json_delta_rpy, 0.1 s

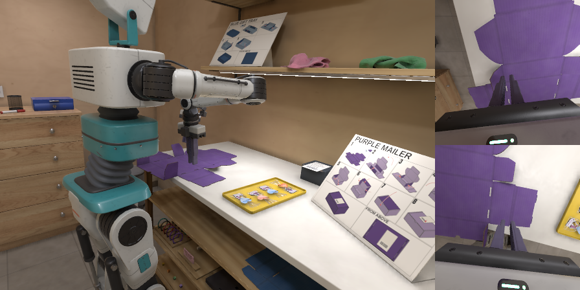R 344 -48 88, 9 0 -100, 0 -100 0, 15. L 535 233 91, -19 1 -98, 0 -100 -1, 13. Base. Camera -373 -859 459, 71 66 -26, 69 -72 5

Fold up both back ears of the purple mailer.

{"right": {"position": {"x": 20.6, "y": -3.6, "z": -3.0}, "rotation": {"roll": 0.2, "pitch": 0.9, "yaw": 0.0}, "grip": 0.08}, "left": {"position": {"x": -4.5, "y": 11.8, "z": 1.8}, "rotation": {"roll": 0.0, "pitch": -2.1, "yaw": 0.0}, "grip": 0.06}}
